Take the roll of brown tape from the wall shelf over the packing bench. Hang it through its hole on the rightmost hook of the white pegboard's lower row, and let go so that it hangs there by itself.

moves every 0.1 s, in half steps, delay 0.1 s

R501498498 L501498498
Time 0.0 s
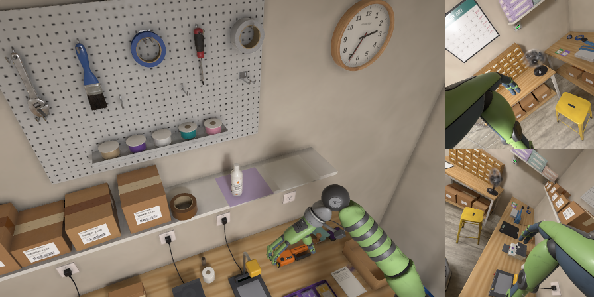C537 R555710380500600500402500479118t515472641i523610644m506610644e632713339 L488701165500600500598500521118t515527641i523390644m506390644e575716176

R501496498 L501496498e500498500
R501490498 L501490498e501490498
R503480500e500482500 L503480500e504478498
R503468500e500470500 L503468500e503470500
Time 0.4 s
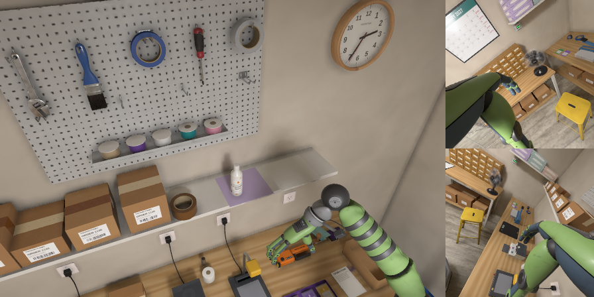C537 R555709380500600500402500479118t515472641i523610644m506610644e632713339 L488700164500600500598500521118t515527641i523390644m506390644e574715176

R503458500e500460500 L503458500e503458500
R501450498e500452500 L501450498e490458505
R501442498e494450500 L501440498e455474522
R501438498e493448502 L501438498e449476525
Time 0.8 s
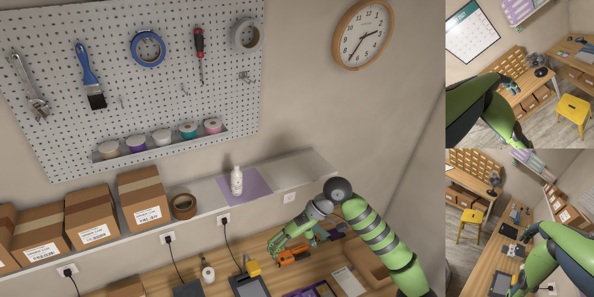C537 R555701380500600500402500479118t515472641i523610644m506610644e632706339 L488692165500600500598500521118t515527641i523390644m506390644e574709176

R501440498e496448502 L500442500e467466517
R503442500e497446500 L501444498e490454505
R504446498e501448498 L504446498e500448500
R503448500e501448498 L504446498e503448500
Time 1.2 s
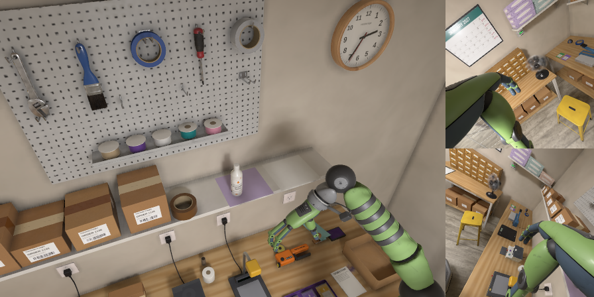C537 R555689380500600500402500479118t515472641i523610644m506610644e631694339 L488680165500600500598500521118t515527641i523390644m506390644e567700179

R501448498e500450500 L501446498e503448500
R503446500e500448500 L501446498e503446500
R501446498e500448500 L501446498e501448498
R503446500e500448500 L501444498e500448500
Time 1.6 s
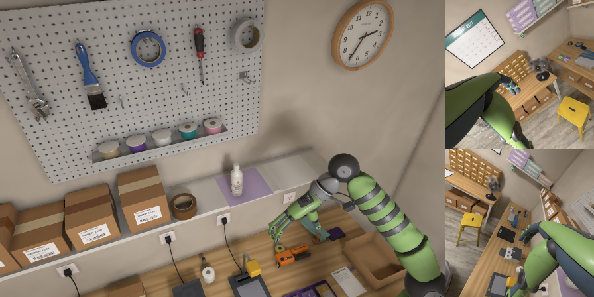C537 R555681380500600500402500479118t515472641i523610644m506610644e631686340 L488672165500600500598500521118t515527641i523390644m506390644e568693179

R503446497e500448500 L503444500e500448500
R504444498e500448500 L501446498e500448500
R503446500e498448499 L503446497e503446500
R503444500e497448500 L503444497e499450502
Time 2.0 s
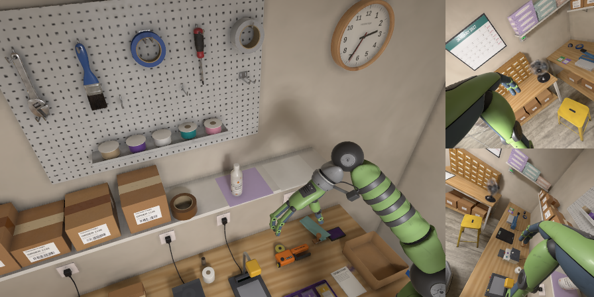C537 R555669380500600500402500479118t515472641i523610644m506610644e631674340 L488661165500600500598500521118t515527641i523390644m506390644e568680179

R501446498e498448499 L503444500e502448501
R501444498e498448499 L503444500e499448502
R501446498e500448500 L501446498e503446500
R503444500e500448500 L501444498e500448500
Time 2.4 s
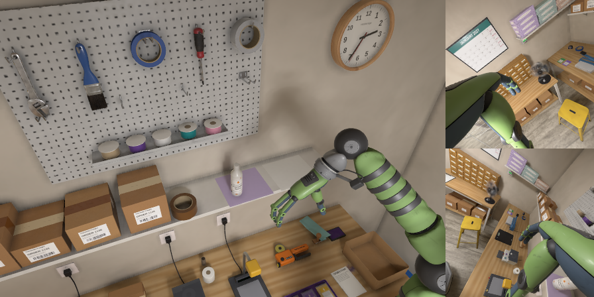C537 R555659380500600500402500479118t515472641i523610644m506610644e631664339 L488651165500600500598500521118t515527641i523390644m506390644e568670179

R504446498e501448498 L501446498e504446498
R504446498e498448499 L503444500e500448500
R503448497e501448498 L504446498e508444497
R501454498e504450498 L501454498e537430482
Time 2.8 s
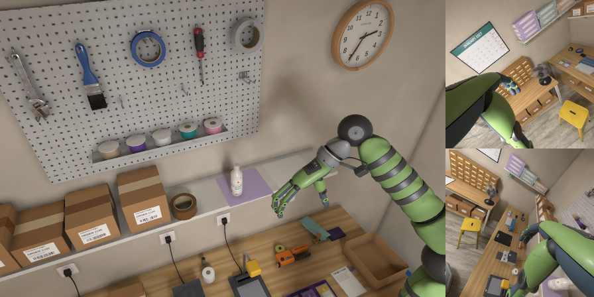C537 R555650380500600500402500479118t515472641i523610644m506610644e631654339 L488641165500600500598500521118t515527641i523390644m506390644e568660179

R503464500e507456498 L503464497e555426473
R504474498e507470498 L504474498e541448480
R504484498e503484500 L504484498e515476492
Le500496500
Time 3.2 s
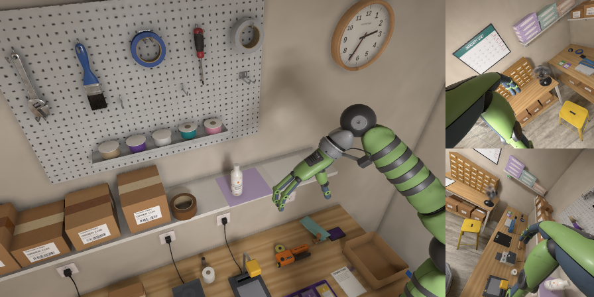C537 R555645380500600500402500479118t515472641i523610644m506610644e633648339 L488636164500600500598500521118t515527641i523390644m506390644e575650176

hold
hold
hold
R495504503500504500500
R484510513500508500500
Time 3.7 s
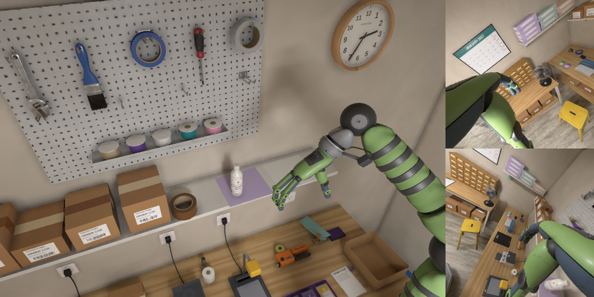C537 R555644380500600500402500479118t515472641i523610644m506610644e632648339 L488636165500600500598500521118t515527641i523390644m506390644e575650176

R466520524500514500500
R452528535500520500500
R434540546500526500500
R421546556502532501500
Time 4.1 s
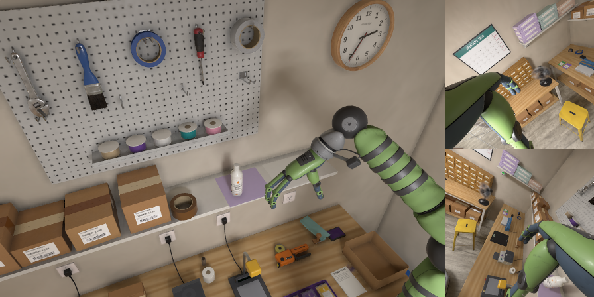C537 R548649385500600500401500489118t515472641i523610644m506610644e628646339 L488636165500600500598500521118t515527641i523390644m506390644e575650176

R410550562502536501500
R406552564502536501500
R404552566502536501500
R404552566502538501500
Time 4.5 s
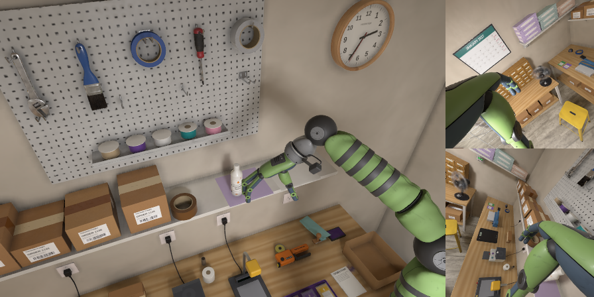C537 R533657395500600500400500508118t515472641i523610644m506610644e621644340 L488636165500600500598500521118t515527641i523390644m506390644e575650176

R404550566502538501500
R404550563502538501500
R403550562502538501500
R403550562502538501500
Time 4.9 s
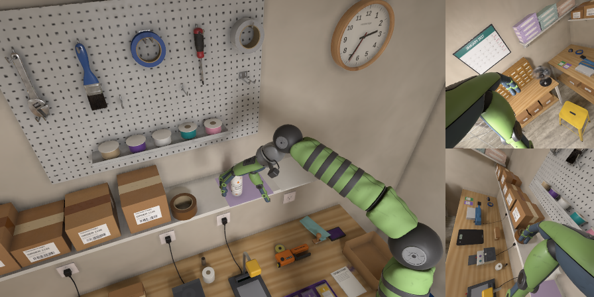C537 R515667407500600500405501531118t515472641i523610644m506610644e606643342 L488636165500600500598500521118t515527641i523390644m506390644e575650176

R403550562502538501500
R401550560502538501500
R401552557502538501500
R401552557502536501500
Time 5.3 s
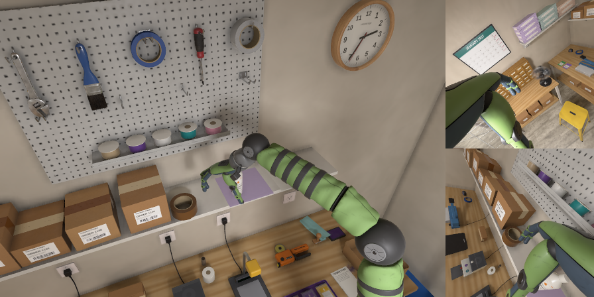C537 R494678420500600500417501556118t515472641i523610644m506610644e583645347 L487636165500600500598500521118t515527641i523390644m506390644e575650176

R401554555502536501500
R402554553502536501500
R407554544502536501500
R415550538502532501500
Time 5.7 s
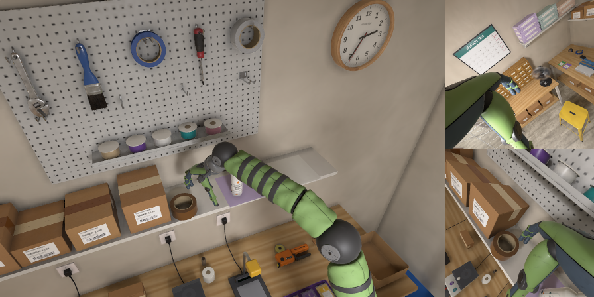C537 R478687429500600499430501571118t515472641i523610644m506610644e567651351 L487635165500600500598500521118t515527641i523390644m506390644e575650176

R431542531502526501500
R446534523502522501500
R461524514502516501500
R472518508502512501500
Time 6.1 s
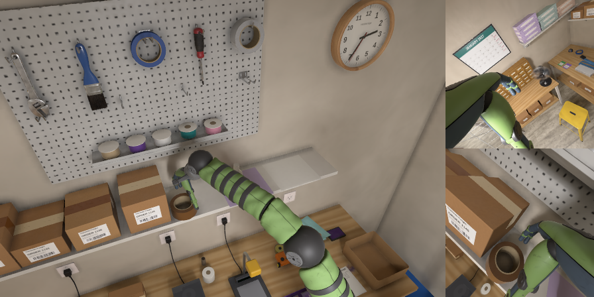C537 R464696436500600500444500583118t515472641i523610644m506610644e550661355 L487635165500600500598500521118t515527641i523390644m506390644e575650176

R486510504
R496502502
hold
R503496497
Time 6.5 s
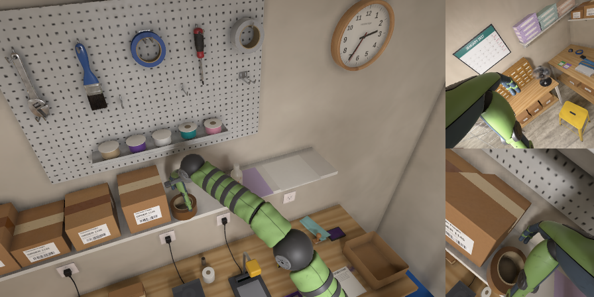C537 R459699437500600500449500586118t515472641i523610644m506610644e545665356 L487635165500600500598500521118t515527641i523390644m506390644e575650176

hold
hold
hold
R505494497
R508492497
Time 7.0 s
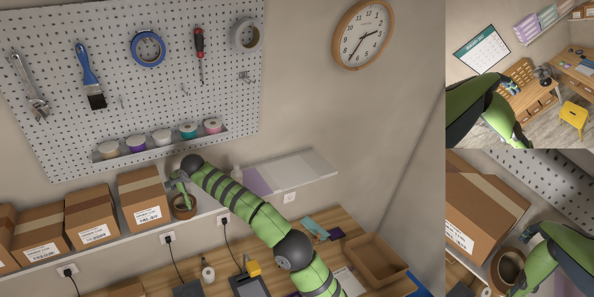C537 R459699437500600500448500586118t515472641i523610644m506610644e545665356 L487635165500600500598500521118t515527641i523390644m506390644e575650176

hold
hold
hold
R503506497t500501500i500499500
R505514497m500499500
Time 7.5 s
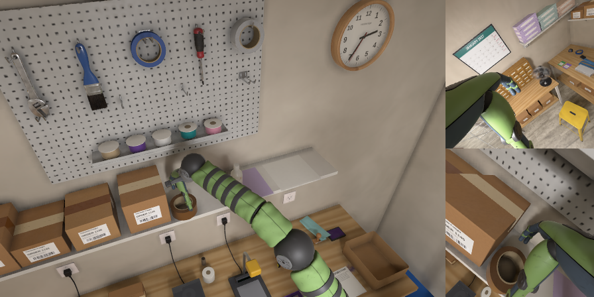C537 R460698437499600500448500586118t515472641i523610644m506610644e546665356 L487635165500600500598500521118t515527641i523390644m506390644e575650176

R505526497500500497500
R505534497
R504538498t500499500
R504532498
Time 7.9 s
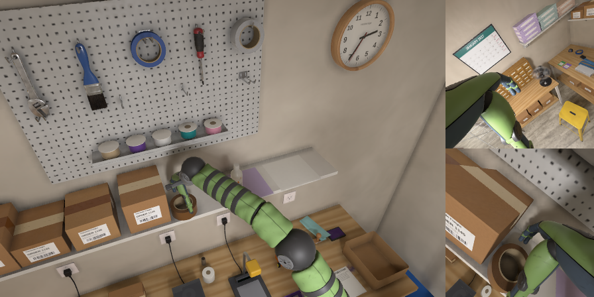C537 R460703437501600500448500586118t515474641i523609644m506610644e547664355 L488635165500600500598500521118t515527641i523390644m506390644e575650176

R504524498
R503516497t500508502i500497500m500497500
R503510497t500511502i500492500m500492500
Rt500511502i500488500m500488500
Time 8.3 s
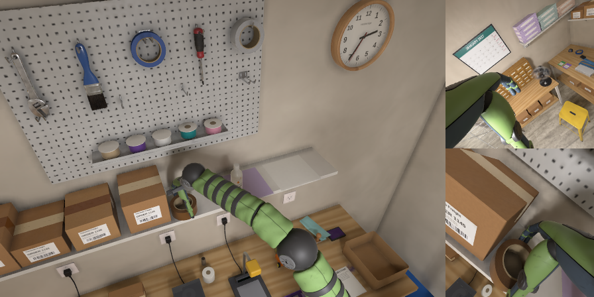C537 R460709437501600500448500586116t515477642i523608644m506608644e548663354 L487635165500600500598500521118t515527641i523390644m506390644e575650176

R504500498t500506501i500488500m500488500
Rt500503502i500495500m500499500
Ri501500500m500501500
Rt500513502i499492500m500496500
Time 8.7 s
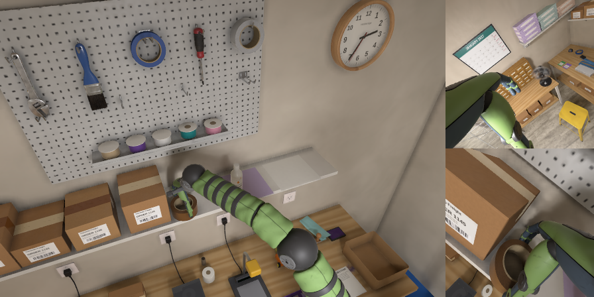C537 R460709437501600500448500586099t515483643i523597644m506598644e548663354 L487635165500600500598500521118t515527641i523390644m506390644e575650176

Rt501529503i499482500m500489500
Rt501539501i498473499m500485499
Rt501536501
R504496498t502536500i498473498m500484498
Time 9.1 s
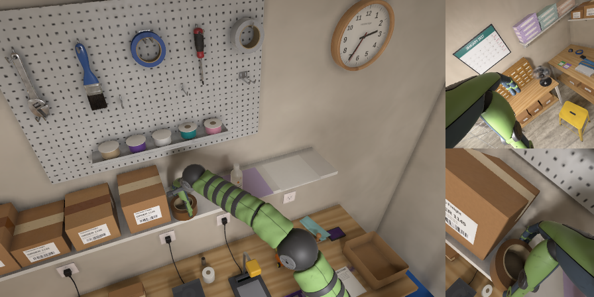C537 R460709437501600500448500586095t515488644i523597644m506598644e548663354 L487635165500600500598500521118t515527641i523390644m506390644e575650176

R505488497499502502500t503537500i498472497m500483498
R511474496
R520454496500500503500
R531436495504498501500
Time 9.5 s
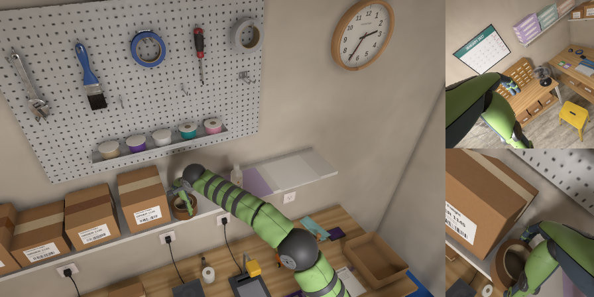C537 R461708437500600500449501586094t514488644i523596644m506598644e548662354 L487635165500600500598500521118t515527641i523390644m506390644e575650176

R548420493510494498500
R561408494517492496500
R568410495525488495500
R568414495534484495500
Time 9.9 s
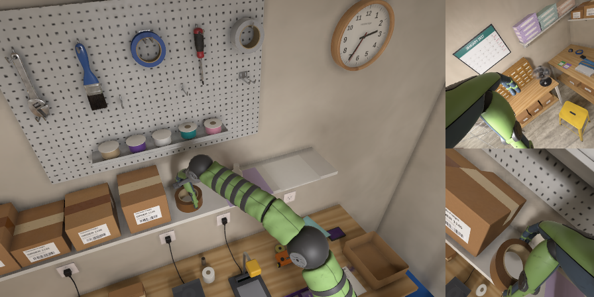C537 R468695436501600505446496584094t515489644i523597644m506599644e555657352 L487635165500600500598500521118t515527641i523390644m506390644e575650176

R566422496538482493500
R566426496538480493500
R565430498536480491500t502534500i498469498
R565432498536482491500
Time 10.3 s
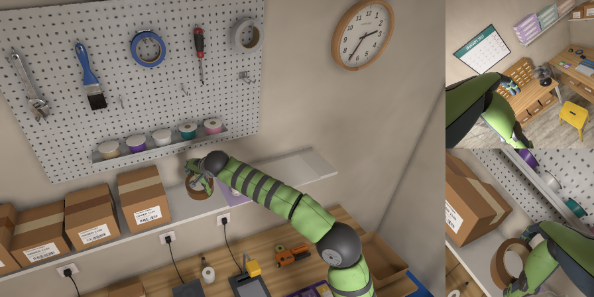C537 R480681437503596527437481575094t515490645i524599643m506600644e571648347 L488635165500600500598500521118t515527641i523390644m506390644e575650176

R567432499538482493500
R567432499538482493500
R570432502538480493500
R570434502538482493500
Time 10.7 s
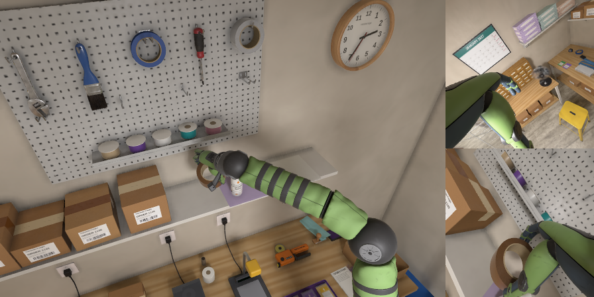C537 R491668439503587550428467561094t516490645i524599643m506600644e589644346 L487636165500600500598500521118t515527641i523390644m506390644e575650176

R568434503538482493500
R568434503536482491500
R569434506536480491500
R569436506538480493500
